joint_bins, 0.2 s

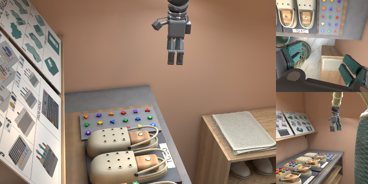R joints 158 -13 -39 113 28 -60 -49, 585 -442 326, 0 0 -100, 0 -100 0, 112. Torso joints 606. Camera 657 692 870, 4 -85 -52, -100 -5 0

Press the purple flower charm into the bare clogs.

127 127 140 129 130 134 137 164 128
